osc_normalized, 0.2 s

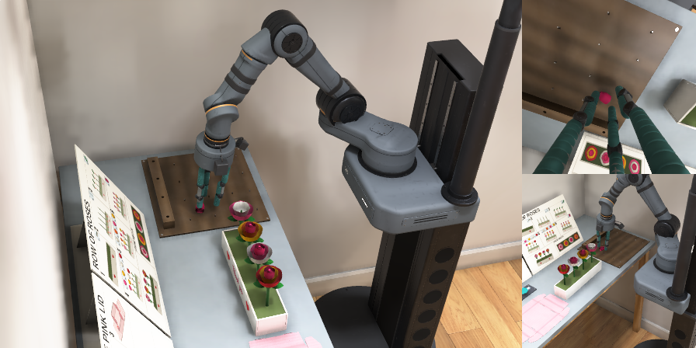R 514 -103 46, 10 -6 -99, -89 44 -12, 38. Base. Camera 821 1331 1332, -23 -74 -63, -96 27 5

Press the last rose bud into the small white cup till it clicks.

[0.030, 0.022, 0.016, 0.001, -0.005, -0.446, 0.41, 0.000, 0.000, 0.000]
